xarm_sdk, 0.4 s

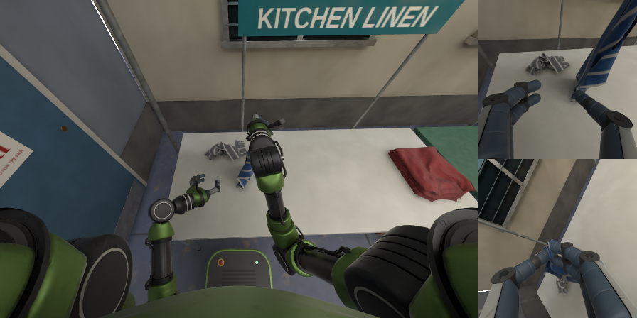R 561 -100 1245, 79 -29 -54, -61 -53 -59, 0, tips 0 -17 142, 12 -4 144, -12 -4 143. L 426 129 1054, 83 -23 -51, -26 -97 1, 50, tips 0 34 146, 12 -33 146, -12 -33 147. Base. Head 0 55. Camera 104 0 1678, 57 0 -82, 0 -100 0
right.set_servo_cartesian([561.2, -99.7, 1244.9, -132.5, -36.4, -82.0])
right.set_gripper_position(0)
right.move_thumb(0.0, -17.0, 141.9)
right.move_index(11.5, -4.3, 143.6)
right.move_middle(-11.5, -3.6, 143.4)
left.set_servo_cartesian([426.5, 128.8, 1053.9, 179.0, -59.2, -14.1])
left.set_gripper_position(337)
left.move_thumb(0.0, 34.1, 145.6)
left.move_index(11.5, -33.0, 146.5)
left.move_middle(-11.5, -33.0, 146.5)
base.move(0.0, 0.0, 0.0)
head.move(0.0, 55.0)

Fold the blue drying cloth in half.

right.set_servo_cartesian([586.7, -154.3, 1164.4, -140.4, -36.5, -77.2])
right.move_thumb(0.0, 6.1, 130.1)
right.move_index(11.5, -23.3, 131.5)
right.move_middle(-11.5, -21.9, 132.0)
left.set_servo_cartesian([419.9, 116.1, 1041.6, 179.2, -50.4, -9.1])
left.set_gripper_position(338)
left.move_thumb(0.0, 33.6, 145.8)
left.move_index(11.5, -33.1, 147.0)
left.move_middle(-11.5, -33.1, 147.0)
head.move(0.0, 54.8)
